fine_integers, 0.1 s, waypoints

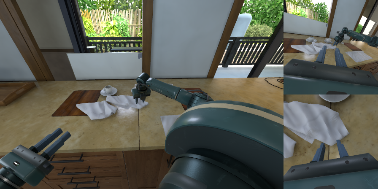R 511 -503 67, 29 -16 -94, -50 -87 0, 38. L 435 -51 220, 37 -93 0, -93 -37 1, 29. Head -47 34. Camera 90 -65 527, 56 -61 -55, -73 -68 0
51060,-50331,6742,29129,-7755,4936,3822,43506,-5128,21985,14809,-10001,14783,2863,-8252,5874

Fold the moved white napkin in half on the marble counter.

51062,-50321,6276,29123,-7747,4934,3822,43426,-5173,21978,14838,-10048,14764,2863,-8252,5874
